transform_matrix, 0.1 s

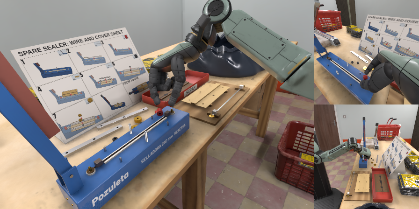R 219 536 109, -51 2 -86, 16 98 -7, 11, tips 19 35 149, 20 78 150, 8 52 90, -13 48 80. Base. Camera -239 406 352, 83 28 -48, 27 -96 -9
matrix: -0.842 0.162 -0.514 0.219 0.177 0.984 0.021 0.536 0.509 -0.073 -0.858 0.109; gripper: 0.011; thumb: 0.019 0.035 0.149; index: 0.020 0.078 0.150; middle: 0.008 0.052 0.090; ring: -0.013 0.048 0.080
base: 0.000 0.000 0.000

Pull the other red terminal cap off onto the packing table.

matrix: -0.799 0.033 -0.601 0.221 0.072 0.997 -0.041 0.541 0.598 -0.076 -0.798 0.108; gripper: 0.012; middle: 0.008 0.052 0.089
